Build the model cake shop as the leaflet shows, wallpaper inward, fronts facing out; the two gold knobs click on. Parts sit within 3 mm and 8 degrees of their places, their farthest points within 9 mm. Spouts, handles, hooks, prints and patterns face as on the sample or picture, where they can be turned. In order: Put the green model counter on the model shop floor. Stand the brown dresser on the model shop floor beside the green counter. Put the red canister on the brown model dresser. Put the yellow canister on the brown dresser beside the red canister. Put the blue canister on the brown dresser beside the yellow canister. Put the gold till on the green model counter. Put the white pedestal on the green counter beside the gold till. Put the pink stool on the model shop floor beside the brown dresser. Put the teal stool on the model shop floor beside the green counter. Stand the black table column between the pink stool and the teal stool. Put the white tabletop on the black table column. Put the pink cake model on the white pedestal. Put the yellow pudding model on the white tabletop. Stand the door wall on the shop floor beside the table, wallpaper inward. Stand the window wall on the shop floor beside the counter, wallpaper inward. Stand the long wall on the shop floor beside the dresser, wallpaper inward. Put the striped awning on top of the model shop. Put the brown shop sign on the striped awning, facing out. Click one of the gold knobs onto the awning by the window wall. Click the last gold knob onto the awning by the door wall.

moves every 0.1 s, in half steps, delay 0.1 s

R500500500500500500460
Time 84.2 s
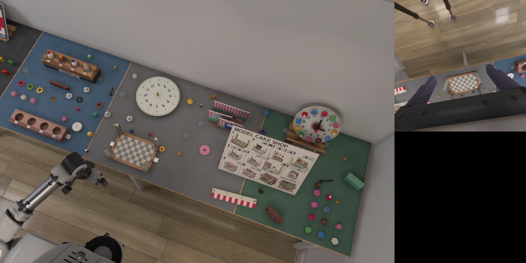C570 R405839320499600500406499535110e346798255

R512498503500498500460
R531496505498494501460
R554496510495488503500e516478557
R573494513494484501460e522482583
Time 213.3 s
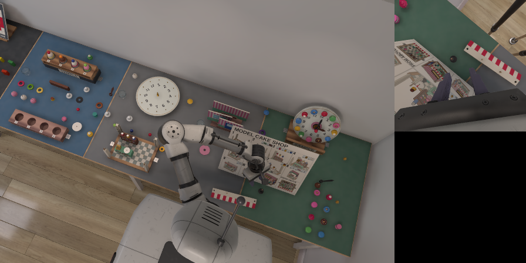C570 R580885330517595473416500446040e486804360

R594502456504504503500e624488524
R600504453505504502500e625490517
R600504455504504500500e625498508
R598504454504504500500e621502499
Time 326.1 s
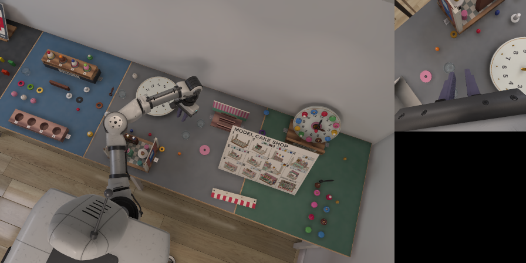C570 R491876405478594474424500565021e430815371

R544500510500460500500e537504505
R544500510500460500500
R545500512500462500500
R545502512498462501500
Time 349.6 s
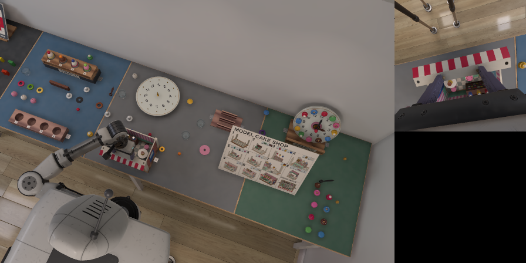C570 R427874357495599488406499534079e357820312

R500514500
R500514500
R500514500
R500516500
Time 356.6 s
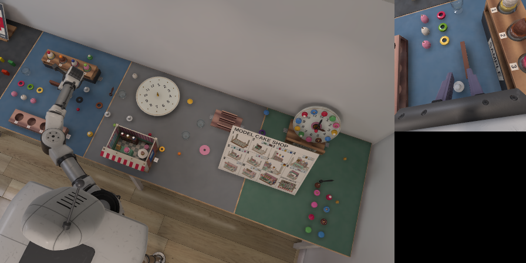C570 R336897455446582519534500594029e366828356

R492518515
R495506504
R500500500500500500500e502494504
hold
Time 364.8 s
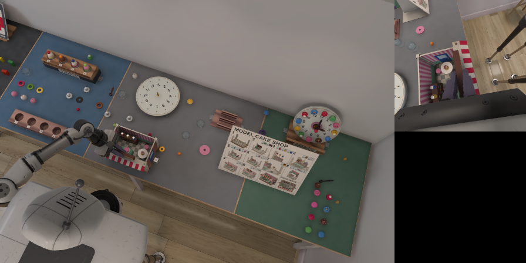C570 R428870356555581480466500406012e339806301

hold
R498504501
R499508503e501496502
R499510503
R500510500503500501500
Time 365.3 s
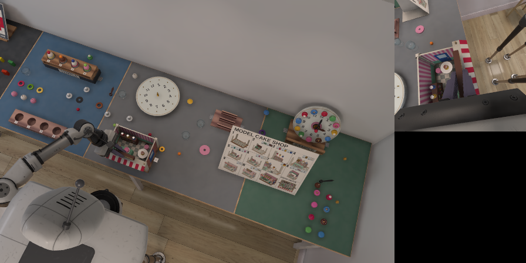C570 R428871356555581479466500406012e339806301

R500510500
R500510500500500500500
R500512500
R500512500
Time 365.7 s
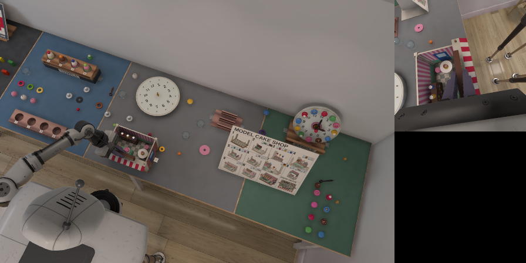C570 R428873356555581480466500406012e339806301

R500512500
R500500500
hold
hold
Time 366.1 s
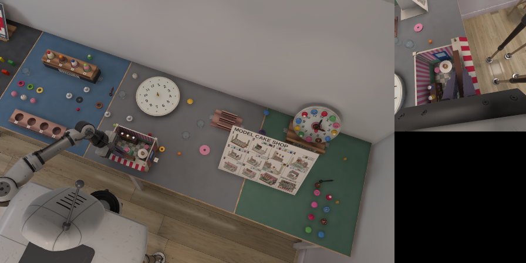C570 R428874356555581480465500406012e339807302

hold
hold
hold
R500500500500500500512
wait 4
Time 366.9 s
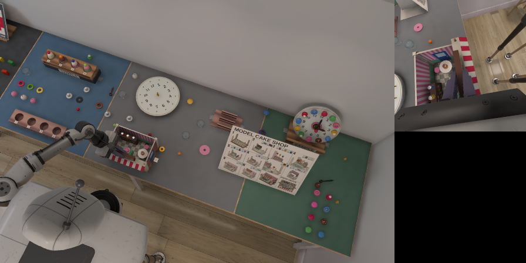C570 R428874356555581480465500406016e339807302

hold
hold
R500486500
R500468500
R521460503501500502500e503498512
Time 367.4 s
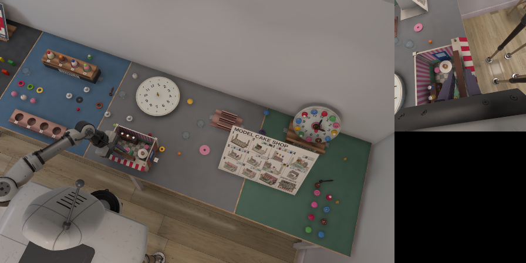C570 R428873356555581480465500406024e339807302

R552464507501502502507e507506543
R579474509502504504500e519494575
R595484509502504504500e532486593
R605488504502506504500e535500603
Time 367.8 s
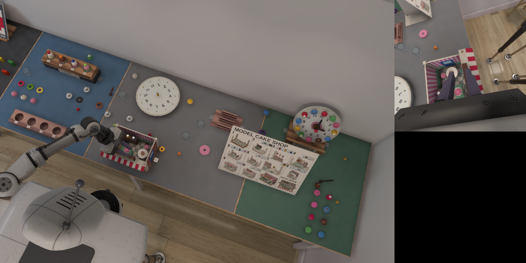C570 R437866357553582480464500407024e341806309

R607490499502506504500e546494604
R604492491503504505500e554484598
R603494485503504505500e560492596
R603494479503504505500e569488591
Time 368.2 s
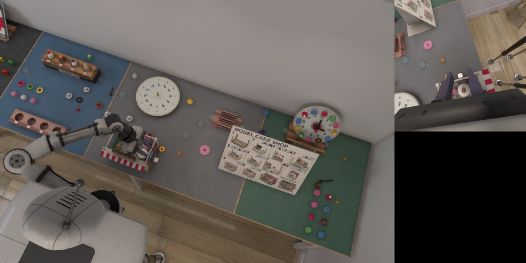C570 R459864357549584479461500408031e350803331

R603494474502506504500e578472583
R599494467502506504500e583478578
R597496462504504505500e586490575
R590496461503504503500e586482562
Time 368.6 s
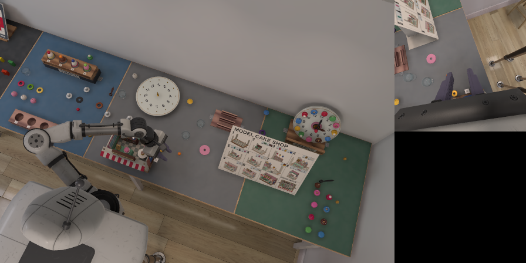C570 R480863352545587478457499410031e366799349

R577496462502504504500
R560498468
R541498474501502502500e546492523
R522500485e525506515
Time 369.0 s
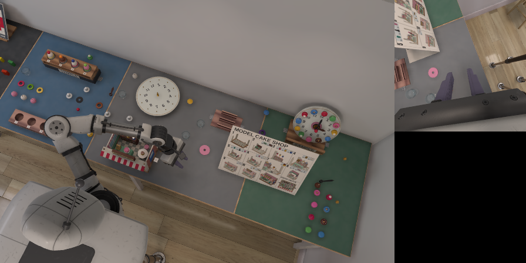C570 R496862344542588478455499411031e384794360

R508500494e508508507
hold
hold
hold
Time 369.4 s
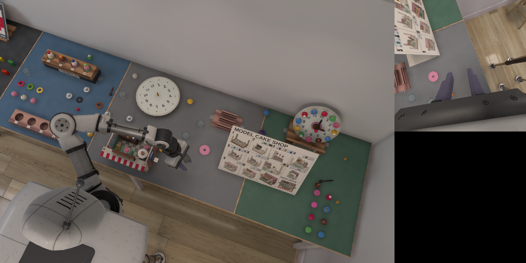C570 R499862342541588478454500411031e387795362

B500499500
B501496500
B502491500
B503487500
B504483500
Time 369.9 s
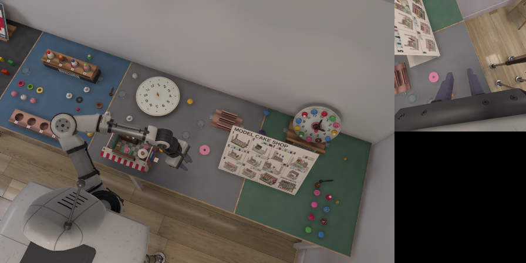C570 R500862342541588478454500411031e388795361

B504480500
B505476501
B506472501
B507469500
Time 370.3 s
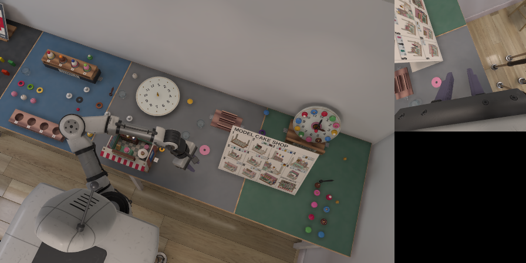C570 R509862341541588478454500411031e396795360

B507466500
B508464500
B509461501
B509459500
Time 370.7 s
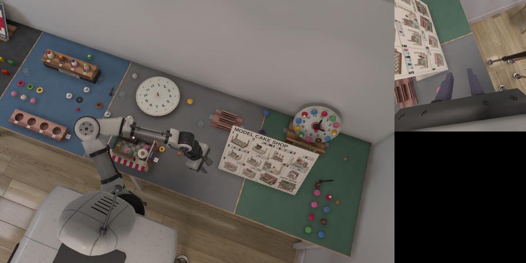C570 R523862339541588478454500411031e410795358

B509457500
B509456500
B510455501
B510454501
